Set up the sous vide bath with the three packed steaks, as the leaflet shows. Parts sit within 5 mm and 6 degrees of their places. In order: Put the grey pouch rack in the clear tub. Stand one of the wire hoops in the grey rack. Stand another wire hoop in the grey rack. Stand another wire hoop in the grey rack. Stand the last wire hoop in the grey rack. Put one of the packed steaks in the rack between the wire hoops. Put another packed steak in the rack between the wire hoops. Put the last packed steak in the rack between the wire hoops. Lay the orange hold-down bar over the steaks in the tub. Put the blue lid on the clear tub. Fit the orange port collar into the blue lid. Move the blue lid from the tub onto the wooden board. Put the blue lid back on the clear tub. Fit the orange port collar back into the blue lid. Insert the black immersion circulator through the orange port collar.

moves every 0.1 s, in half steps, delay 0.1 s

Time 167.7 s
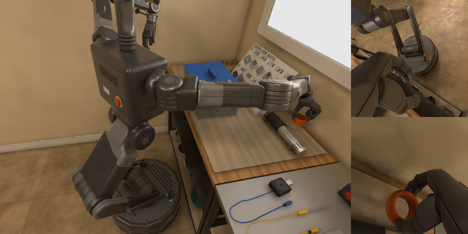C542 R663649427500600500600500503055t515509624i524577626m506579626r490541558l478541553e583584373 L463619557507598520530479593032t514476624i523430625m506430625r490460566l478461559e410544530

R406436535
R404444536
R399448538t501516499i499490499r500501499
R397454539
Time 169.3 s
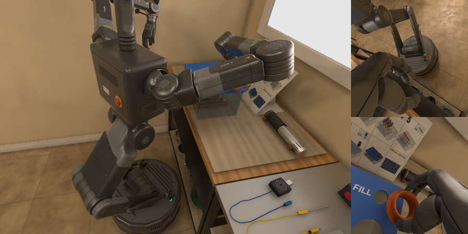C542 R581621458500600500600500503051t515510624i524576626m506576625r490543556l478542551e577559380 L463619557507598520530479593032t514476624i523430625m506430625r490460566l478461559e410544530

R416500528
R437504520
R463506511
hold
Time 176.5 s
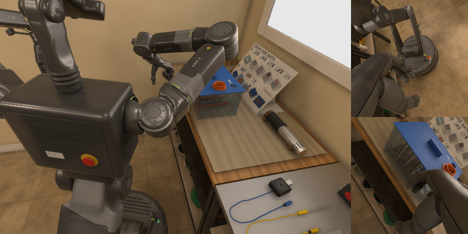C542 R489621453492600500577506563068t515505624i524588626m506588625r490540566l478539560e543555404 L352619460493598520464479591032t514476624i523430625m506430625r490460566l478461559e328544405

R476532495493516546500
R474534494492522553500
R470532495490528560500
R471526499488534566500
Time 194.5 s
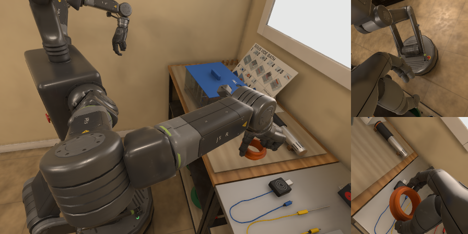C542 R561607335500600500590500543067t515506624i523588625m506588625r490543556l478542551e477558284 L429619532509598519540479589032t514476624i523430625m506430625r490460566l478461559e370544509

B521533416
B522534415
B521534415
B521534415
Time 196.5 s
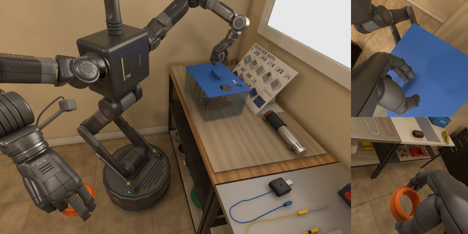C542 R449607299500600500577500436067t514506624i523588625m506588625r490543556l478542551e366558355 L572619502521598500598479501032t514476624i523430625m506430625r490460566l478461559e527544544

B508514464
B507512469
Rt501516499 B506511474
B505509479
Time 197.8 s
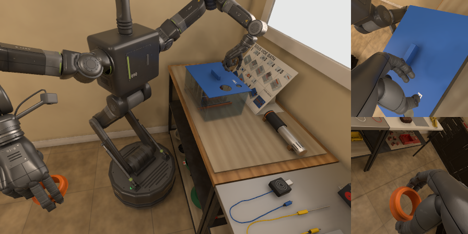C542 R433607305500600500566500425067t514506624i523588625m506588625r490543556l478542551e359558375 L585619487521598496597479486032t514476624i523430625m506430625r490460566l478461559e550544534

L484500502500488506500
L474502504499482509500
L466502508500478511500
L462502507499474513500
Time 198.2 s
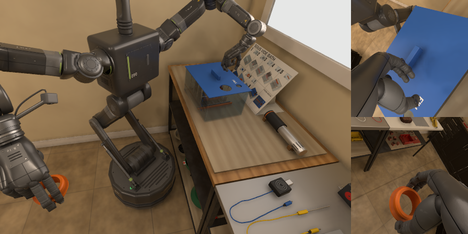C542 R433607305500600500566500425067t516506624i523588625m506588625r490543556l478542551e359558375 L582619487518598498598482493032t514476624i523430625m506430625r490460566l478461559e549544536

L460502508499474513500
L460502508499474513500
L460502508499474513500
L462502507499474513500
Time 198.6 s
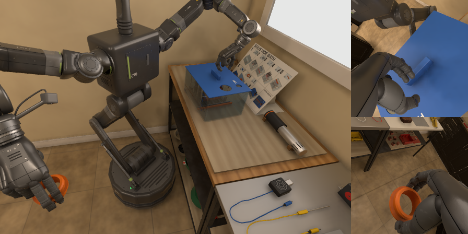C542 R433607305500600500566500425067t516506624i523588625m506588625r490543556l478542551e359558375 L573619489510600500599490511032t514476624i523430625m506430625r490460566l478461559e547545542

L466502506498476512500
L472500505499480509500
Rt500516499 L480500504500486506500
L490500502500492504500
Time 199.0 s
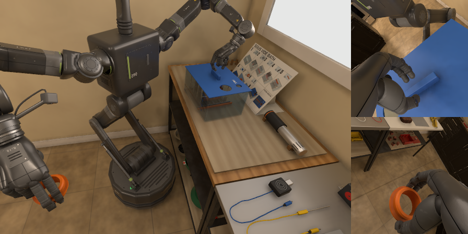C542 R433607305500600500566500425067t516506624i523588625m506588625r490543556l478542551e359558375 L566620490502600500596498527032t514476624i523430625m506430625r490460566l478461559e544547548

hold
hold
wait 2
L503500501
L505502502
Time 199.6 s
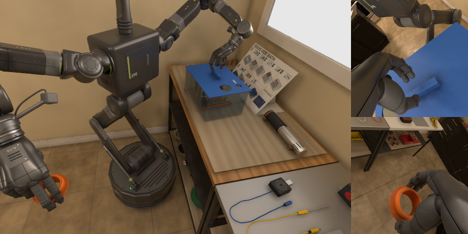C542 R433607305500600500566500425067t515506624i523588625m506588625r490543556l478542551e359558375 L564620490500600500595500531032t514476624i523430625m506430625r490460566l478461559e543547549

hold
hold
hold
L501520497
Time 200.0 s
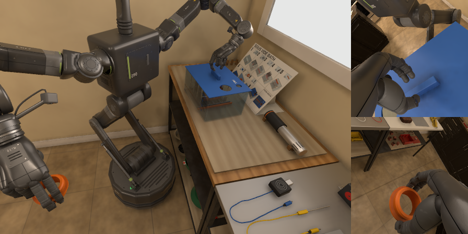C542 R433607305500600500566500425067t515506624i523588625m506588625r490543556l478542551e359558375 L565620490500600500595500531032t514476624i523430625m506430625r490460566l478461559e544547549

L499538498
L499548498
L502544499
L502528499
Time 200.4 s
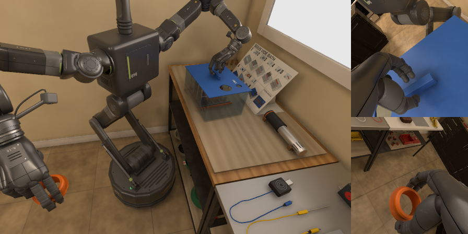C542 R433607305500600500566500425067t515506624i523588625m506588625r490543556l478542551e359558375 L564628490500600500595500531032t514476624i523430625m506430625r490460566l478461559e545549548

Rt499516499m501492499
hold
hold
hold
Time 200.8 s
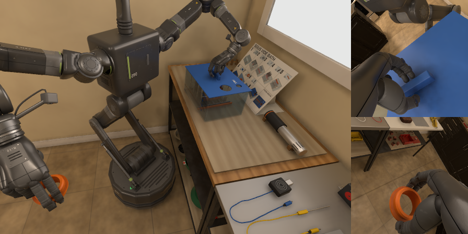C542 R433607305500600500566500425067t514506624i524588625m507588625r490543556l478542551e359558375 L564630490500600500595500531032t514476624i523430625m506430625r490460566l478461559e547550548

L503500501t501498500i500501500m500503500
Lt501496500i500503500m500505500
Lm500505500
Rt501516500 Lt500497501i500504501m500505500
Lt500497501i500503501m500505500
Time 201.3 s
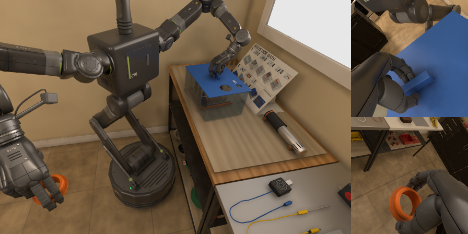C542 R433607305500600500566500425067t514506624i524588625m507588625r490543556l478542551e359558375 L564630490500600500595500531025t515473624i523432625m506434625r490460566l478461559e547550548

Lt500496500i500504500m500505500
Lt500494500i500507500m500505500
Lt500494500m500501500
Rt502516499 Lt500495500i500506500
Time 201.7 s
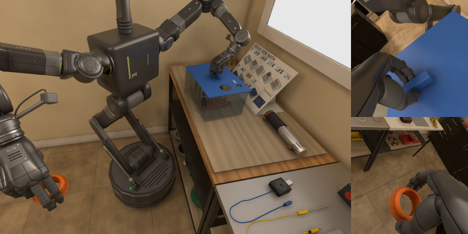C542 R433607305500600500566500425068t514506624i524588625m507588625r490543556l478542551e359558375 L564630490500600500595500531016t515469625i523437626m506439626r490460566l478461559e547550548

Lt500498499i500502499m500502499
Lt500491497i500505498m500506498r500500499
Lt501484494i499509497m500510496r500500497l501500497
Lt502480492i498511496m499512495
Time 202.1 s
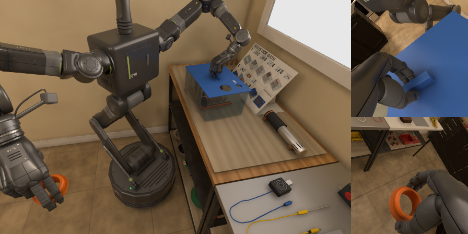C542 R433607305500600500566500425068t515506624i524588625m507588625r490543556l478542551e359558375 L564630490500600500595500531013t515467625i524439626m506439626r490460565l478461559e547550548

Lm499511495r500500497
L502498499i498511496r500500497l501500498
L502488499t502481493l501499498
L502476499r500500497l500500498
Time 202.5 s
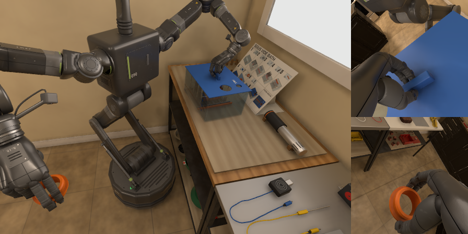C542 R433607305500600500566500425068t515506624i524588625m507588625r490543556l478542551e359558375 L564630490500600500595500531011t515466624i524440625m506440625r490460562l479460556e547550548

L502460499l500500498
L500450504t502480493r500499497l500500498
L494448518
L488460538
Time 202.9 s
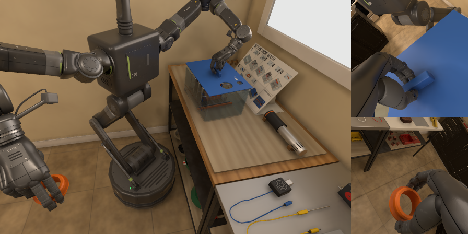C542 R433607305500600500566500425068t515506624i524588625m507588625r490543556l478542551e359558375 L564624490500600500595500531011t515466624i524441625m506440625r490460559l479460553e544548549

L479476565r500499498l500499499
L474488589
L471494601
L468496604r499499499l500499499
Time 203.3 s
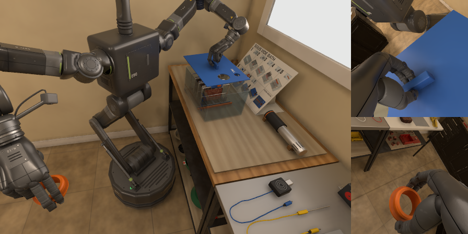C542 R433607305500600500566500425068t515506624i524588625m507588625r490543556l478542551e359558375 L561618502500600499595500531011t515466624i524441625m506440625r490458557l478459552e536550560

L466496605
L466496605e421474529
L468494604
L468494604
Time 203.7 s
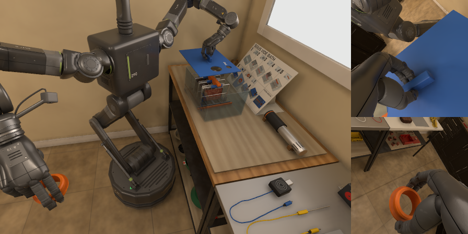C542 R433607305500600500566500425068t515506624i524588625m507588625r490543556l478542551e359558375 L554618523500600499595500531011t515466624i524441625m506440625r490458556l478458551e520549570

L470494599
L473496591
L479496569
L489496546
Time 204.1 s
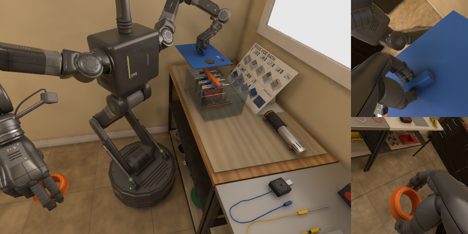C542 R433607305500600500566500425068t515506624i524588625m507588625r490543556l478542551e359557374 L547618543500600499595500531011t515466624i524441625m506440625r489458556l478458551e506545573

Rm499492499 L497494523
hold
hold
hold
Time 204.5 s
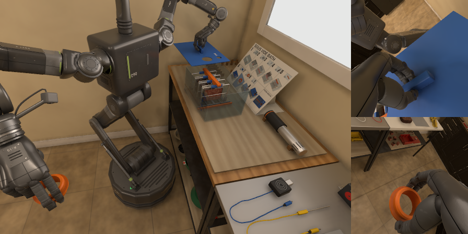C542 R433607305500600500566500425067t515506624i523588625m506588625r490543556l478542551e359558374 L545617550500600499595500531011t515466624i524441625m506440625r489458556l478458551e503544573

hold
hold
hold
L500496496
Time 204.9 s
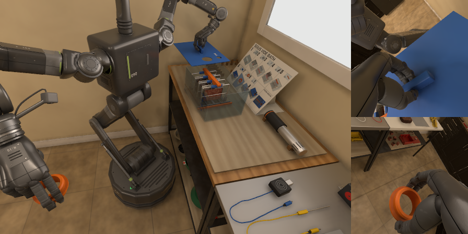C542 R433607305500600500566500425067t515506624i523588625m506588625r490543556l478542551e359557374 L545617550500600500595500531011t515466624i524441625m506440625r489458556l478458551e503544573

hold
hold
hold
L497498519
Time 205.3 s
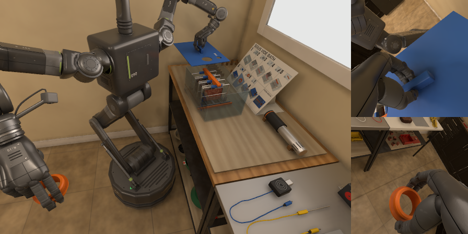C542 R433607305500600500566500425067t515506624i523588625m506588625r490543556l478542551e359557374 L545617549500600500595500531011t515466624i524441625m506440625r489458556l478458551e503544573

L491500541501502502500
L485500567501504502500
L482500581500504500500
L479500591500504500500
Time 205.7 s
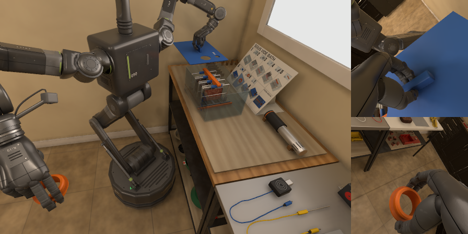C542 R433607305500600500566500425067t515506624i523588625m506588625r490543556l478542551e359557374 L543618557499600500596501529011t515466624i524441625m506440625r489458556l478458551e500544574

L479502589499504503500
L482512577501504502500
L487526562
L493552535t503480493r500499500
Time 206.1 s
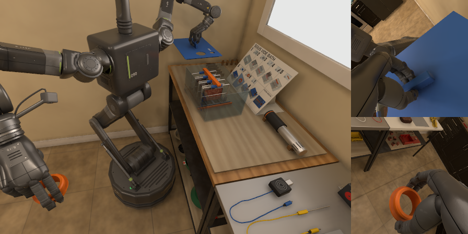C542 R433607305500600500566500425067t515506624i523588625m506588625r490543556l478542551e359558374 L539619575499600499596501527011t515466624i524441625m506440625r489458556l478458551e495546576

L499574513501502502500
L503586501
L501592497e525540518
Rt499516499i500492500 L501590497
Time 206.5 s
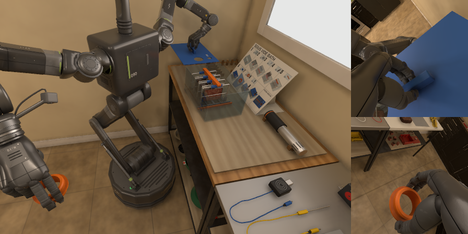C542 R433607305500600500566500425067t515506624i523588625m506588625r490543556l478542551e359558374 L538634580498600499597502526011t516466624i524440625m506441625r490457556l478458551e498551578

L501592497
L501590497
L501586497
L501572497
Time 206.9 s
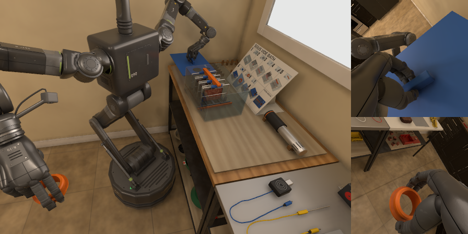C542 R433607305500600500566500425067t514506624i524588625m506588625r490543556l478542551e359558374 L538653580498600499597502526011t516466624i524440625m506441625r490457556l478458551e505559581

L500552500
L500532500
Rt502516500m501492500 L499520498e503514503
L501514497
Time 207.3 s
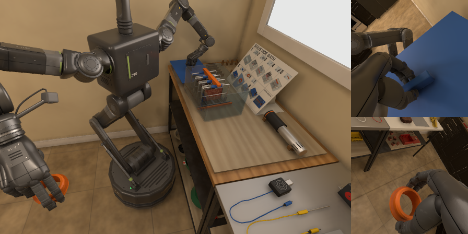C542 R433607305500600500566500425067t514506624i524588625m506588625r490543556l478542551e359558374 L538666580498600499597502526011t516466624i524440625m506441625r490457556l478458551e511565582

L501512497
L501512497
L501510497
hold
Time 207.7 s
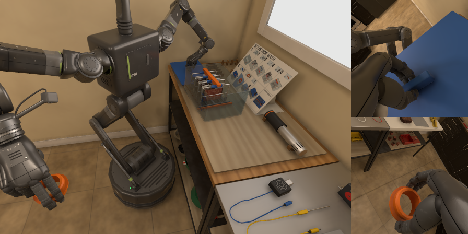C542 R433607305500600500566500425068t515506625i524588625m507588626r490543556l478542551e359558374 L538669579498600499597502526011t516466624i524440625m506441625r490457556l478458551e512567582

hold
L500498500
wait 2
L501500497t501490497i499506498m500505498
Lt499500500i500501500m500501500
Lt500501500i500499500m500499500
Lt500501500i500498500m500498500
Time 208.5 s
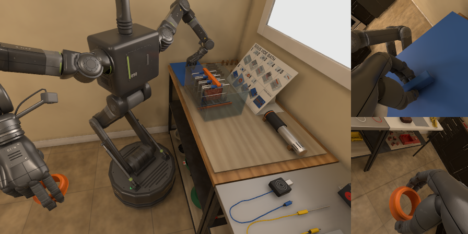C542 R433607305500600500566500425068t515506625i524588625m507588626r490543556l478542551e359558374 L538670579498600499597502526013t515468624i524440626m507440626r490457556l478458551e512567582

Lt500501500i500497500m500497500
L502500499t500502500i500497500m500497500
Lt500508500i500492500m500492500r500502503l501502502
Lt500509500i500492500m500491500r500503504l500501503
Li500493500r500502507l501502506
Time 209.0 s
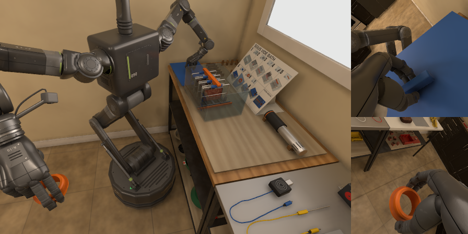C542 R433607305500600500566500425068t515506625i524588625m507588626r490543556l478542551e359558374 L538670579498600499597502526024t515473625i524434626m507434626r490458557l478459552e512567582

Lt500503500l500500504
Lr500501503l500500502
Lr500500502l500500502
Lr500500502
L502494499r500500502
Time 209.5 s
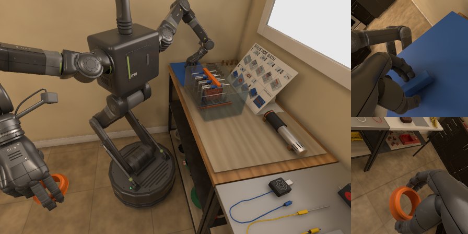C542 R433607305500600500566500425068t515506625i524588625m507588626r490543556l478542551e359558374 L538670579498600499597502526034t515478625i524429626m507428626r490460564l478460557e512567582

L502484499r500500502l501500501
L502472499
L499456498l501500501
L501438497l500501501
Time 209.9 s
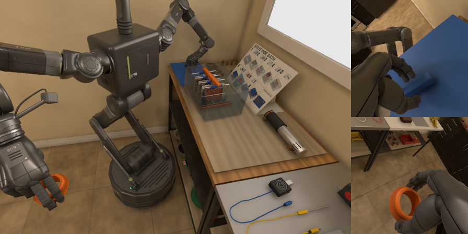C542 R433607305500600500566500425068t515506625i524588625m507588626r490543556l478542551e359558374 L538667580498600499597502526034t515478625i524428626m507428626r490460566l479460559e511566582

L501422497e461466499
L501414497e457466496
Rt502516499i498492500 L506416482
L514424455500498500500
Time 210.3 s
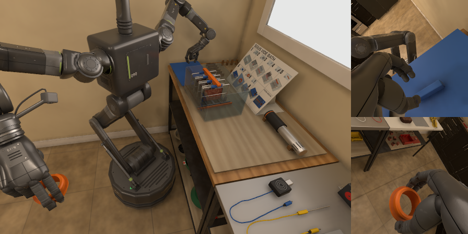C542 R433607305500600500566500425068t515506625i524588625m507588626r490543556l478542551e359558374 L538651579499600499597501526034t515478625i524428626m507428626r490460566l478461560e504559581

L523430430
L528438412500498500500
L532442404
L532448400500498500500e523500497
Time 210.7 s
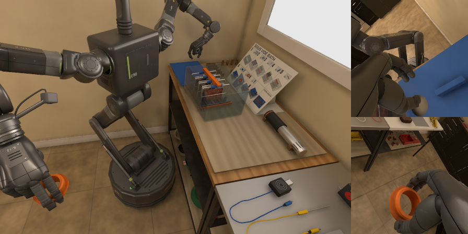C542 R433607305500600500566500425068t516506624i523588625m506588626r490543556l478542551e359558374 L542637565499600500596501527034t515478625i524428626m507428626r490460566l478461560e502554579

L531452398
L532456396
L533460397500498500500
L535462397499496498500
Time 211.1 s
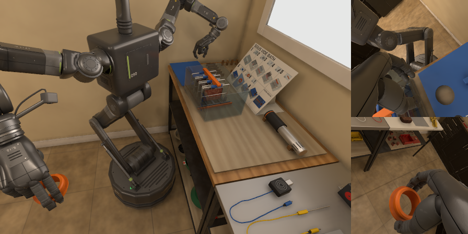C542 R433607305500600500566500425068t517506624i523588625m506588626r490543556l478542551e359557374 L548628544499600500596501527034t515478625i524428626m507428626r490460566l478461560e509555578

Rt499516499i500492500 L534464395
L535468392
L534472395498498501500
L533478397e586572477
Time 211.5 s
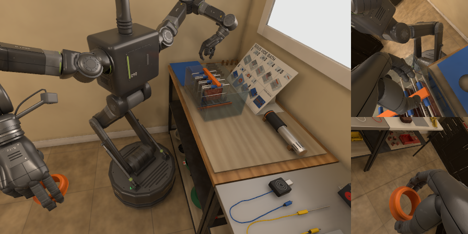C542 R433607305500600500566500425067t515506624i524588625m506588626r490543556l478542551e359557374 L555621523500600500596500529034t515478625i524428626m507428626r490460566l478461560e522560575

L530486410e586606477
L522496432499498498500e569602478
L517502458e539542479
L513504469e516472480
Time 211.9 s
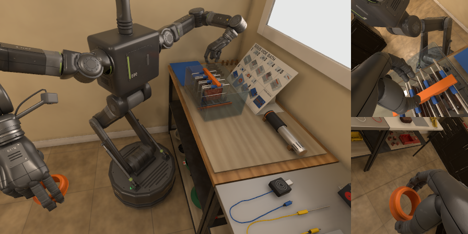C542 R433607305500600500566500425067t515506624i524588625m506588626r490543556l478542551e359558375 L560619507500600500595500530034t515478625i524428626m507428626r490460566l478461560e538578571

L512506467e513446475
L507526471
L506550482
L504558494
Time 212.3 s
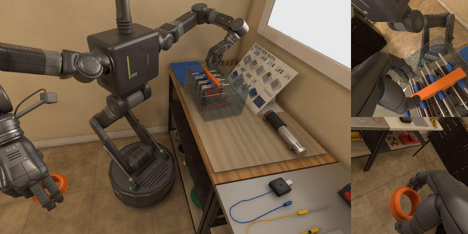C542 R433607305500600500566500425067t515506624i524588625m506588626r490543556l478542551e359557375 L561622502500600501595500530034t515478625i524428626m507428626r490460566l478461560e542572566

L504550500
L503530501
hold
hold
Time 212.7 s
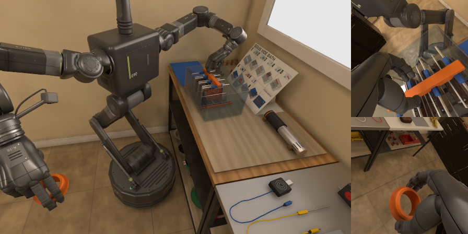C542 R433607305500600500566500425067t515506624i524588625m506588626r490543556l478542551e359558375 L562631502500600500595500530034t515478625i524428626m507428626r490460566l478461560e543575566

hold
hold
L499518498
L497536499501498502500
L497544499
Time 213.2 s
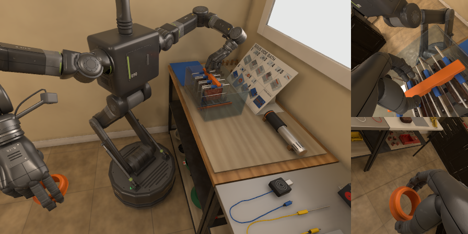C542 R433607305500600500566500425067t515506624i524588625m506588626r490543556l478542551e359558375 L562632501500600500595500530034t515478625i524428626m507428626r490460566l478461560e543576566

L500538500
L502524499
hold
hold
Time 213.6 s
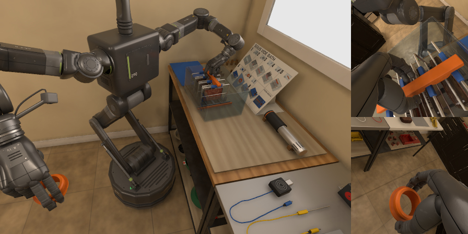C542 R433607305500600500566500425067t515506624i524588625m506588626r490543556l478542551e359558375 L561640502499600500595500531034t515478625i524428626m507428626r490460566l478461560e544578566

hold
Lt500494500i500506500m500506500
Rt502516500
Li500506500m500506500
Lt500495500i500506500m500506500
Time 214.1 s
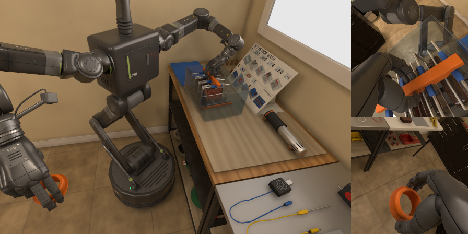C542 R433607305500600500566500425067t515506624i524588625m506588626r490543556l478542551e359558375 L561640501500600500595500531026t515474625i524433626m507433626r490460566l478461560e544578566

Lt500496500i500506500m500506500
Lt500496500i500506500m500506500
Lt500496499i499502499m500502499
Lt501490497i499504498m499503497r500500498l501499498
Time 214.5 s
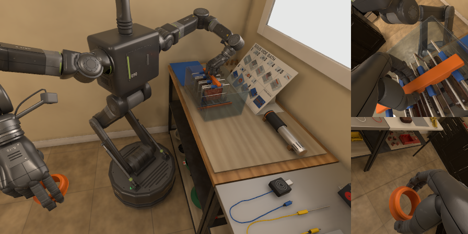C542 R433607305500600500566500425068t516506625i524588625m506588626r490543556l478542551e359558375 L561640501500600500595500531019t515472625i524438626m507438627r490460566l478461560e544578566

Rt500516499m500492499 Lt501484495i498506498m499505497r500500497
Li499507498m499507497l501499497
Li499508497m500508497r500500497
Lt501486496r500500497l501500498
Ll500500498
